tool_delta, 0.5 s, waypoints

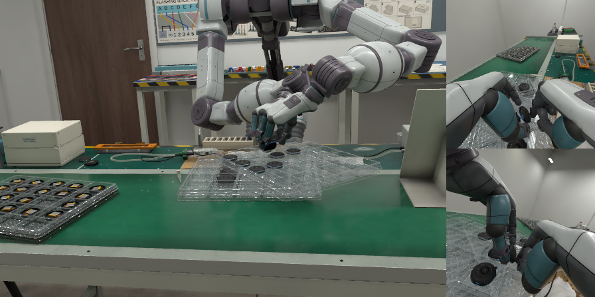R 106 377 1329, -18 89 -41, -83 -36 -43, 0, tips 30 54 100, 26 61 154, 8 54 93. L 124 352 1290, -23 89 39, 86 1 50, 30, tips 21 -23 153, 22 -92 155, 8 -54 93. Base. Camera 441, -2 27 96, 100 6 0

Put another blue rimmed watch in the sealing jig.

R500500500t500500500i500499500m500500500 L501500510500500500499t500500501i499499500m500500500
